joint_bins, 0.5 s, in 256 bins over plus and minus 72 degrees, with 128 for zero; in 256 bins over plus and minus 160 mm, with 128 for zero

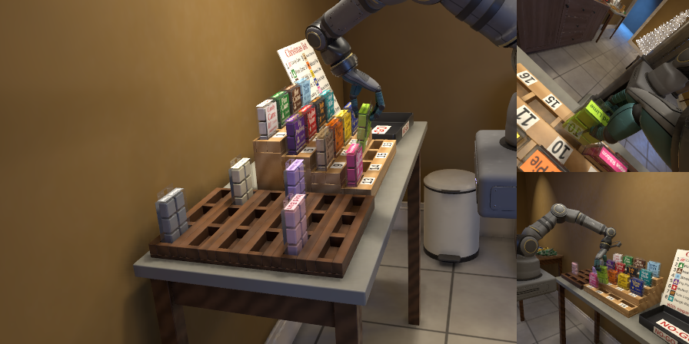R joints -17 46 -49 86 14 86 148, 420 -169 954, 12 -10 -99, -99 -2 -12, 20, tips 12 24 104, 18 56 105, 4 57 105. Torso joints 572. Base. Camera 208 1090 1259, 35 -88 -32, -94 -34 -10

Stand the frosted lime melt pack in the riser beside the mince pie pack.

129 132 130 128 130 125 130 18 128 128 128 128 128 128 128 128 128 128 128 128 128
